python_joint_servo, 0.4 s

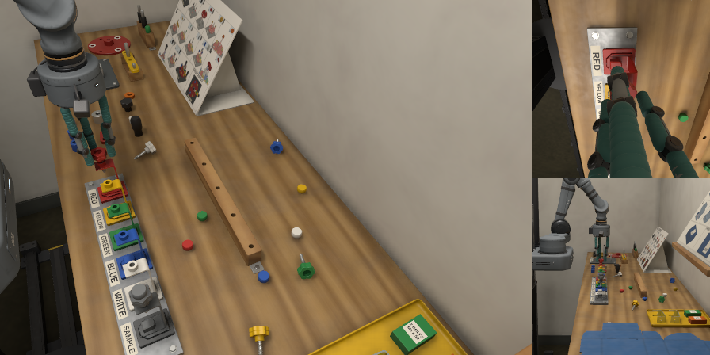R joints -80 73 5 138 -11 43 -136, 314 183 137, 0 0 -100, 75 67 0, 38. Torso joints 786. Base. Camera 318 -529 672, 36 63 -69, 89 -46 4
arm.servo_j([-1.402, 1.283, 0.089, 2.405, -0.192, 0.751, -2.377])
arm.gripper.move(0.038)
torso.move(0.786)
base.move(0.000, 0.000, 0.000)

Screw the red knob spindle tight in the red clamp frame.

arm.servo_j([-1.402, 1.283, 0.088, 2.405, -0.192, 0.751, -2.376])
arm.gripper.move(0.028)
